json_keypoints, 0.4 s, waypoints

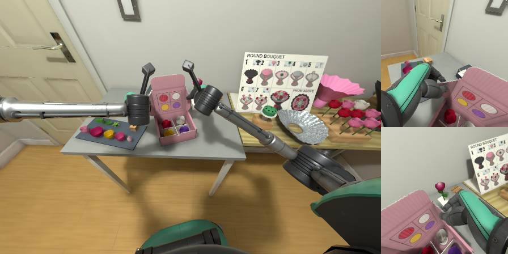R 588 -128 169, 60 43 -67, 59 -80 2, 0, tips 16 43 124, 16 57 126, 7 45 63, -10 43 56, -22 41 51. L 587 44 167, 61 -40 -68, -57 -82 -3, 0, tips 13 -46 123, 16 -58 126, 7 -45 63, -10 -43 56, -22 -42 51. Base. Camera 148 -20 488, 64 -18 -75, -23 -97 3
{"right": {"points": [515.8, -179.1, 249.7, 582.2, -119.7, 168.7, 594.0, -135.8, 169.1], "thumb": [15.9, 42.7, 124.1], "index": [15.8, 57.0, 126.2], "middle": [6.8, 45.1, 63.1], "ring": [-10.2, 43.3, 55.5], "little": [-21.8, 41.5, 51.0]}, "left": {"points": [512.9, 91.4, 248.7, 581.0, 35.3, 166.8, 592.4, 51.8, 167.4], "thumb": [12.9, -45.8, 122.9], "index": [15.7, -58.0, 126.1], "middle": [6.6, -45.0, 62.6], "ring": [-10.3, -43.4, 55.5], "little": [-21.9, -41.5, 50.8]}, "base": [0.0, 0.0, 0.000]}

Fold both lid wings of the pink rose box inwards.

{"right": {"points": [503.8, -161.8, 239.8, 575.5, -98.6, 166.5, 587.4, -114.6, 167.0], "thumb": [16.3, 53.5, 120.3], "index": [19.1, 39.9, 119.6], "middle": [6.7, 45.1, 63.0], "ring": [-10.4, 42.8, 55.6], "little": [-21.3, 41.3, 51.2]}, "left": {"points": [501.7, 73.5, 238.4, 575.5, 13.6, 164.5, 586.8, 30.1, 165.1], "thumb": [18.4, -53.5, 119.7], "index": [18.2, -41.2, 119.5], "middle": [6.6, -44.6, 62.7], "ring": [-10.5, -42.9, 55.7], "little": [-21.1, -40.6, 51.6]}, "base": [0.5, -0.3, 0.000]}
